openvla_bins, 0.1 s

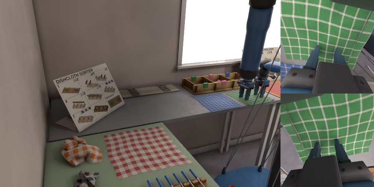R 868 8 1602, -1 93 38, -35 -36 87, 41. L 738 26 1557, 0 92 38, 35 36 -87, 43. Base. Camera 629, 0 -93 -38

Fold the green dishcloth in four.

128 129 128 128 128 128 111 128 128 128 128 128 128 116 128 128 128
